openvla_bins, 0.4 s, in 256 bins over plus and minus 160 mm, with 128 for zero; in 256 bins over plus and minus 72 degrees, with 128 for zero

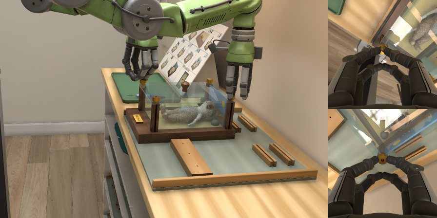R 202 -39 1074, -2 95 32, 34 -29 89, 13, tips 18 -14 146, 18 15 146, -18 5 142, -18 -5 142. L -73 -95 1158, -10 95 31, 74 28 -61, 4, tips 18 9 144, 18 -11 145, -18 -4 142, -18 5 142. Base. Camera 455, 7 -94 -34

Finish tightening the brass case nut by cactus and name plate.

127 127 125 127 146 135 0 128 128 128 128 129 128 128 128 128 128 128 128 128 128 128 128 128 128 0 128 131 131 128 124 132 128 124 131 128 132 131 128 128 128
